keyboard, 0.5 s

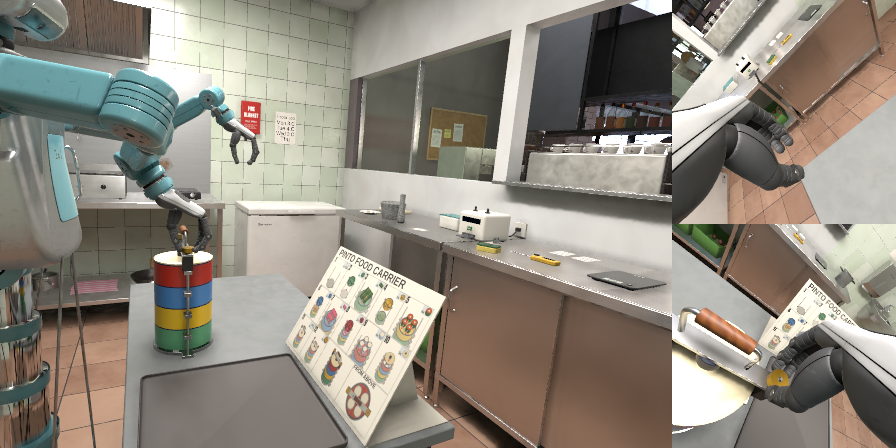R -335 223 905, -1 100 1, 95 1 30, 19, tips 15 29 124, 24 62 125, 6 65 124. L -314 22 1357, 0 100 0, -90 0 -44, 28, tips 15 -25 125, 21 -68 126, 4 -69 125. Base. Camera 1279, 1 16 99, 100 -6 0

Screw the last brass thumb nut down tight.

R> r1 s1 e51 x15 thumb -1 -7 2 index 1 4 1 middle 1 3 1
